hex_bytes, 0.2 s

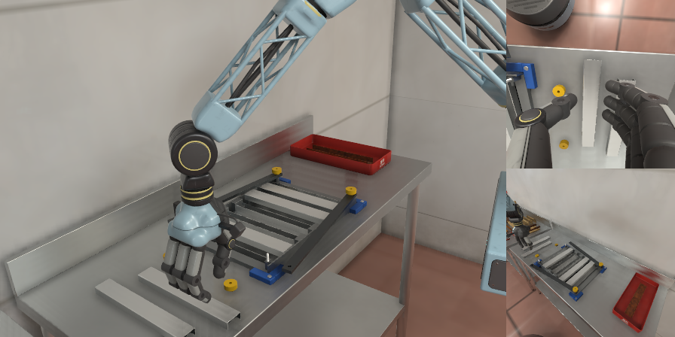R -121 583 808, 0 100 0, -63 0 -78, 47, tips 0 -36 176, 30 34 178, 0 34 178, -30 34 178. Camera 665, -2 40 92, 100 5 0

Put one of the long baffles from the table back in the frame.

75F801851800800800B02800800800800800800800800800800800800
